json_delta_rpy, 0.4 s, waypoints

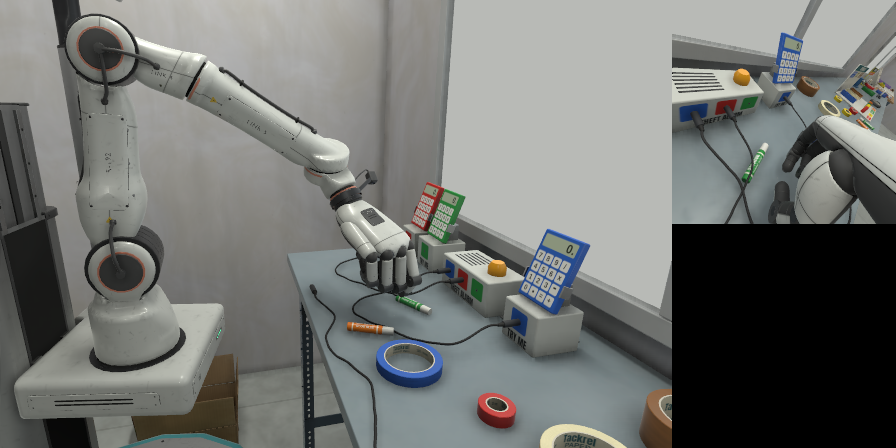R 551 26 40, 8 7 -99, 63 -77 0, 6, tips 24 47 155, 25 87 156, 9 62 105, -14 57 93, -30 56 84. Base. Camera 416 -726 401, 4 96 -27, 100 -4 0

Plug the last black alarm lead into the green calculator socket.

{"arm": {"position": {"x": -1.9, "y": 1.0, "z": 1.3}, "rotation": {"roll": -0.1, "pitch": -0.3, "yaw": -0.1}, "thumb": {"thumb_x": 0.1, "thumb_y": -0.7, "thumb_z": -0.2}, "index": {"index_x": -0.1, "index_y": -0.4, "index_z": -0.1}, "middle": {"middle_x": 0.0, "middle_y": 0.1, "middle_z": 0.3}, "ring": {"ring_x": -0.1, "ring_y": -0.1, "ring_z": -0.7}, "little": {"little_x": 0.0, "little_y": -0.3, "little_z": 0.2}}, "base": {"forward": -71.9, "left": 30.1, "turn_left": -0.1}}
